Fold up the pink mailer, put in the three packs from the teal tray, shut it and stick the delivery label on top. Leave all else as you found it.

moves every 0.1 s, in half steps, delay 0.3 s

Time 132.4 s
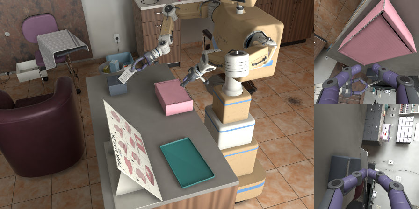C537 R456723634421533448473406481000t500495645i500506646e516670721 L525719586454574548450523417020t500518646i500482646e573646503

R555496479500462500500e509496519
R555496476500462500500e504492511
R555498476498460499500e500492503
R555498476498460499500e498492499
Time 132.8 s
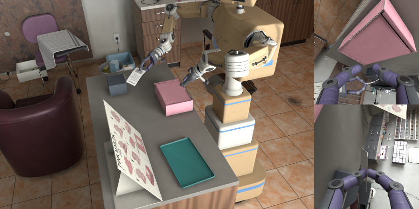C537 R467722629438533428479405475000t500495645i500506646e519670728 L525719586454574548450523417020t500518646i500482646e573646503

R554500478500462500500e496494495
R554500478500462500500e496496495
R555500476500460500500e496504492
R553500475500460500500e492502484
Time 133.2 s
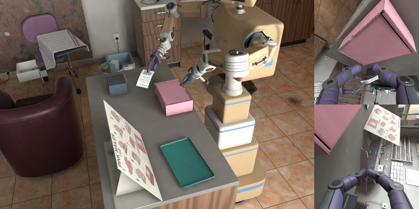C537 R479722623460532414486405471000t500495645i500506646e520669729 L525719586454574548450523417020t500518646i500482646e573646503

R553502475503462500500e488498476
R552502476503462500500
R551504478500462500500
R549506477500462500500
